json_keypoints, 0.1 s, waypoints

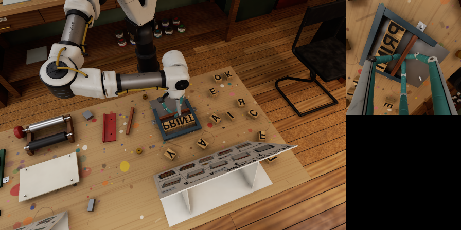R 423 -186 23, 1 -4 -100, -91 41 -2, 15, tips 0 -15 199, 11 7 199, -11 7 199. Base. Camera 821 -553 839, -41 36 -84, 70 72 -3
{"arm": {"points": [422.0, -181.7, 143.2, 439.1, -193.5, 23.7, 407.1, -179.0, 22.9], "thumb": [0.0, -15.3, 199.1], "index": [11.4, 7.3, 199.1], "middle": [-10.9, 7.5, 198.8]}, "base": [0.0, 0.0, 0.000]}

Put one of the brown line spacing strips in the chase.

{"arm": {"points": [421.1, -183.3, 139.2, 432.3, -190.4, 19.5, 413.9, -182.1, 19.0], "thumb": [0.0, -11.2, 198.2], "index": [10.3, 5.3, 198.0], "middle": [-9.8, 4.9, 198.2]}, "base": [-0.3, -0.3, 0.000]}
